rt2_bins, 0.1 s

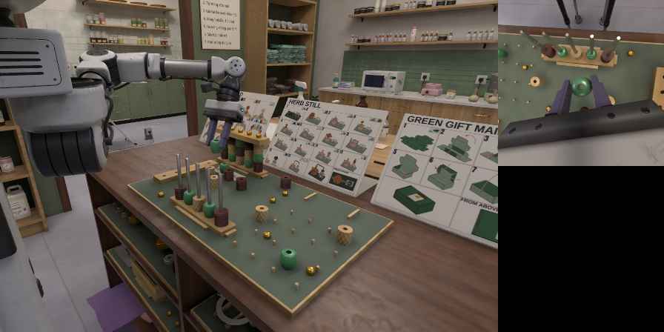R 610 80 196, -46 -15 -87, -32 95 0, 34. Base. Camera 137 -560 431, 64 68 -36, 73 -69 1

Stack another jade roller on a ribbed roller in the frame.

0 113 138 131 128 128 116 203 128 128 128
